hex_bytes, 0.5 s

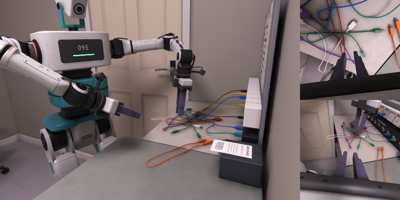R -71 266 735, 64 50 59, 68 0 -73, 19. L 129 313 874, -9 100 0, 14 1 -99, 24. Base. Camera 1193, -1 27 96, 100 4 0

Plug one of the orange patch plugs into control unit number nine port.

800800800800800800D9A6D8A3D9867A781D470CFB800800800
